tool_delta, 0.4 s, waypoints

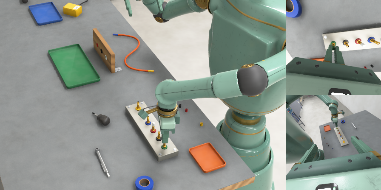R 23 895 1619, 22 48 -85, -97 -2 -26, 110. L 93 1167 1203, -1 100 0, -8 0 100, 9. Camera 1238, 1 63 78, 100 -1 0

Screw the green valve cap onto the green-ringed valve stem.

R500500500 L500500501500499500515
